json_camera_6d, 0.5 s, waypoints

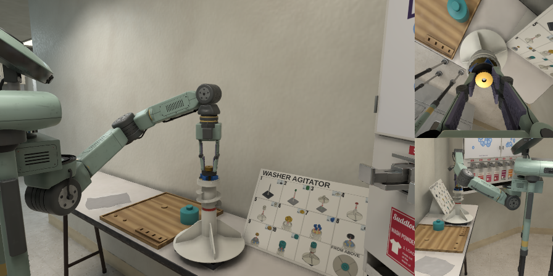R 6 95 963, 0 99 16, 99 2 -13, 30. Base. Camera 1305, 0 -99 -16
{"arm": {"position": [0.006, 0.095, 0.963], "rotation": [0.132, -0.156, 0.979, 0.991, 0.019, -0.131], "gripper": 0.030}, "base": [0.000, 0.000, 0.000]}

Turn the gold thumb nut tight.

{"arm": {"position": [0.006, 0.096, 0.963], "rotation": [0.947, -0.053, 0.317, 0.321, 0.146, -0.936], "gripper": 0.019}, "base": [0.000, 0.000, 0.000]}
